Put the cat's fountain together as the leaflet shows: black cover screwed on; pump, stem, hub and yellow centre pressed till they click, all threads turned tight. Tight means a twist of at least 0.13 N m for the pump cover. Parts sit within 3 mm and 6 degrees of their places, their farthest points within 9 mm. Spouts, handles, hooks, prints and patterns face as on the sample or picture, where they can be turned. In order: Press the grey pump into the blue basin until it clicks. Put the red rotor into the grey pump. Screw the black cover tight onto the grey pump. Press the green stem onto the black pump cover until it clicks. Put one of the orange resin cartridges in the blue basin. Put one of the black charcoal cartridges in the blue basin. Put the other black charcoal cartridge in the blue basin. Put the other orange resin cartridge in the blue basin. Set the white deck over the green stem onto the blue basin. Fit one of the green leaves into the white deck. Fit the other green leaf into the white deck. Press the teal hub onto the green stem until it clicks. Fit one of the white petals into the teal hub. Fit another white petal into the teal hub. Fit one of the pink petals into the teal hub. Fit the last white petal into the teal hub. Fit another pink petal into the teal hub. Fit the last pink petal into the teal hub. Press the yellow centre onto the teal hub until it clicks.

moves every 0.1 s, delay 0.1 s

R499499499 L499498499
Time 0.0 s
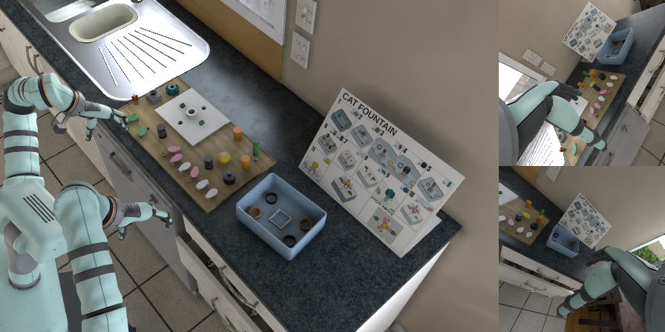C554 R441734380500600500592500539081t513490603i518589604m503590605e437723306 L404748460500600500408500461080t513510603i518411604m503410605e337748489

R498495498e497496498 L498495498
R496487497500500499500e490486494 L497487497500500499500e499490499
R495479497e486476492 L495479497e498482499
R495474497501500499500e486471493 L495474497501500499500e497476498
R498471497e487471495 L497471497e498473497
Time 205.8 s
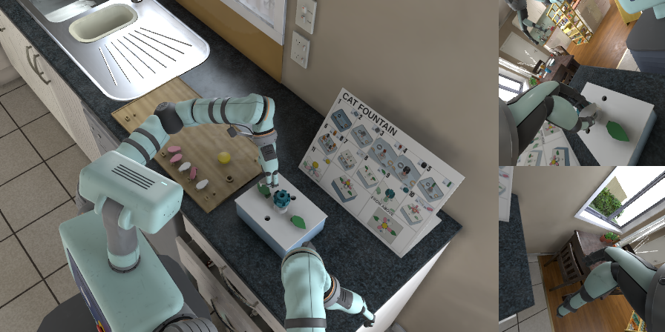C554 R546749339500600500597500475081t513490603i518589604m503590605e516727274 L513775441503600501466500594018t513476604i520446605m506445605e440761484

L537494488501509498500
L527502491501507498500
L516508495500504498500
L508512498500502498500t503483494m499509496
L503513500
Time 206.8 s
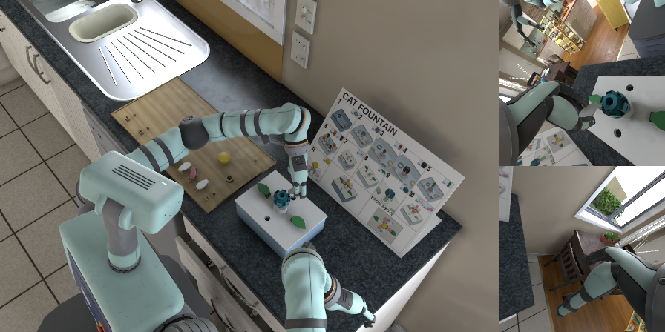C554 R546749339500600500597500475081t513490603i518589604m503590605e516727273 L530779436506600501480500598017t514476604i520446605m505445604e458759469

hold
L498498501
L498498502
hold
L498499500t500483494
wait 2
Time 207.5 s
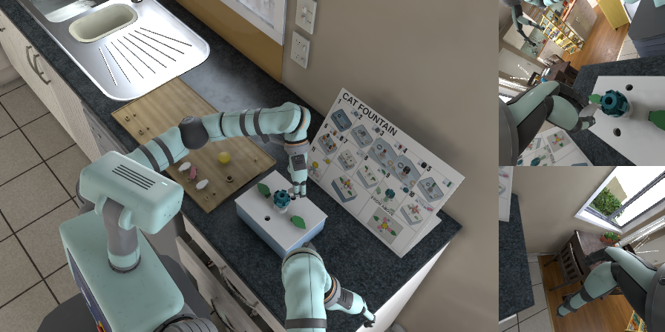C554 R546749339500600500597500475081t513490603i518589604m503590605e516727273 L530779436506600501480500598017t514476604i520446605m505445604e458759469

L498500500500501499500
L498502501
L499504501
L499505500
L498504500
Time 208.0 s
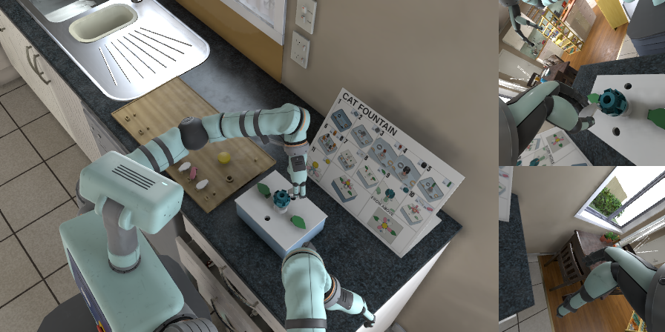C554 R546749339500600500597500475081t513490603i518589604m503590605e516727273 L530780436507600501481500598017t513476604i520446605m505445604e458760470

L498503500
L498502500
hold
hold
hold
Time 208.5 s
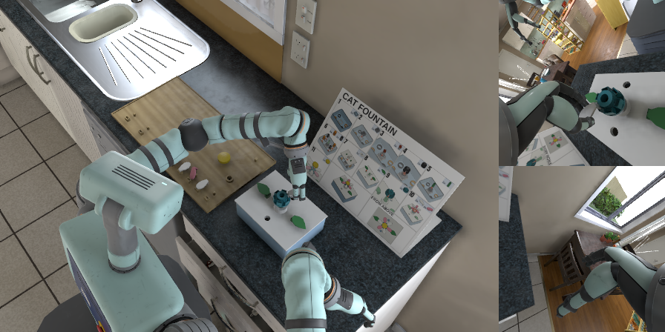C554 R546749339500600500597500475081t513490603i518589604m503590605e516727273 L530782436507600501481500598017t512476604i520446605m505445605e458762470

L498498500500500498500
L497498500500500496500
L496498500501500495500
L497499500501500496500t502487496i499506498m500506498
L498499500500500497500t501496499i500502499m500502499
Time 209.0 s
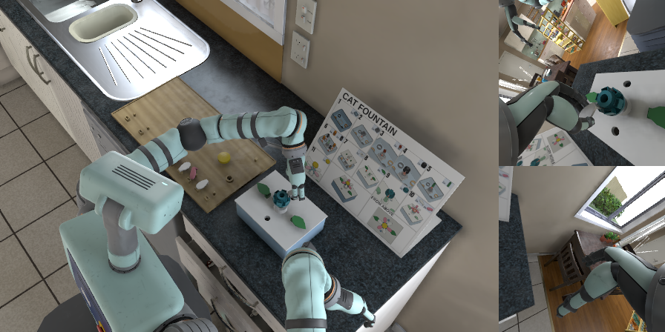C554 R546749339500600500597500475081t513490603i518589604m503590605e516727273 L530782436512599502481500598017t512476604i520446605m505445605e456763471

Lt500501500i500499500m500499500
L498499500500500500500t500501500i500499500m500499500
Lt500501500i500498500m500498500
L498498500t500502500i500498500m500498500
Li500498500
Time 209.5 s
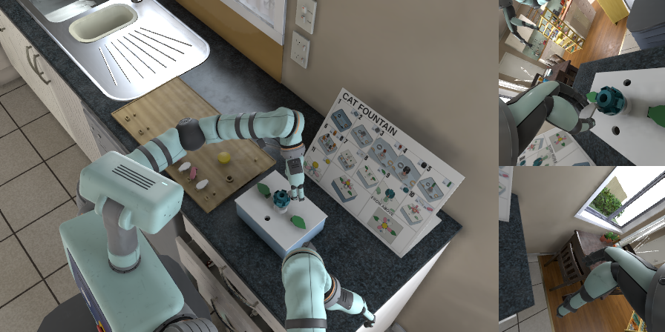C554 R546749339500600500597500475081t513490603i518589604m503590605e516727273 L530782436514599502481500598022t512478604i520444605m505443605e456764472

Li500498500
Lt500501500i500498500
Lm500499500
Li500499500
L499494500499500504500
L499489500499500508500
L500488500499500509500
L500489500499496508500
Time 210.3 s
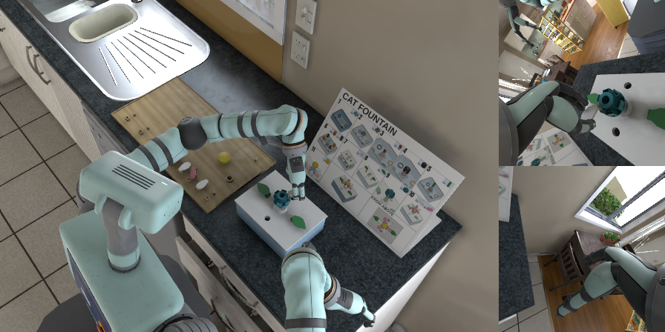C554 R546749339500600500597500475081t513490603i518589604m503590605e516727273 L530780436508600501481500598026t512480604i520441605m505441605e458761470

L499492500499478505500
L498496501499460501500
L497498502500452499500
L497499501500450499500
L498498499499450499500
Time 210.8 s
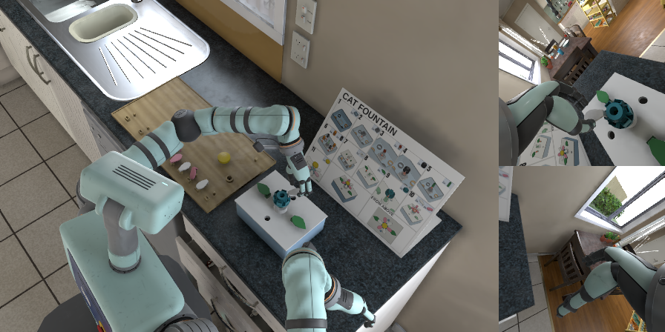C554 R546749339500600500597500475081t513490603i518589604m503590605e516727274 L530777436499600501435499576026t512480604i520441605m505441605e452757476

L499498499499450500500e491481505
L499499499500450500500
L498499499500453500500
L490498499499471503500
L482499498497490507500
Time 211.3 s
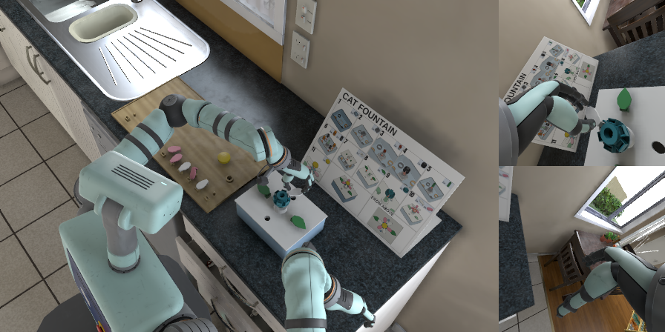C554 R546749339500600500597500475081t513490603i518589604m503590605e516727273 L530778436499600501400499492026t512480604i520441605m505441605e447745478

L479500499497498509500
L480499499497500508500
L487499499498500505500
hold
hold
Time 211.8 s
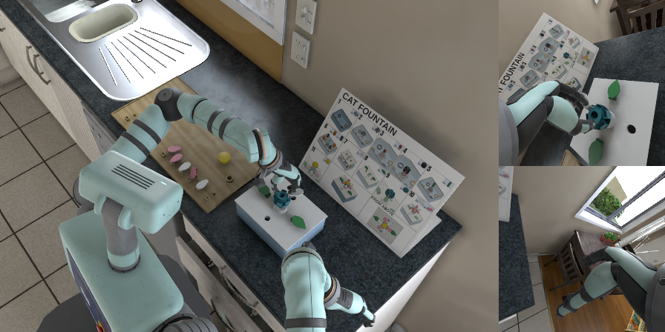C554 R546749339500600500597500475081t513490603i518589604m503590605e516727273 L521778435487599496402487483026t512480604i520441605m505441605e445740478

hold
hold
hold
L498499500
L499500499
L499501499
